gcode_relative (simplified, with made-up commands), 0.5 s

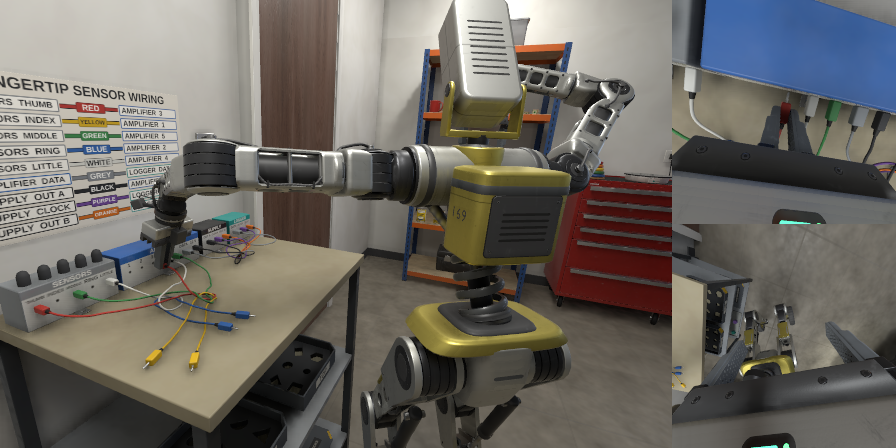R 290 -180 352, 0 0 -100, 0 -100 0, 110. L 263 688 52, 17 26 -95, 84 -55 0, 12. Base. Camera -596 425 388, 94 -20 -27, -20 -98 4

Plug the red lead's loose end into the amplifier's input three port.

T2 G91 G1 X7.3 Y9.9 Z-0.3 A0.0 B0.0 C0.0 S0.0
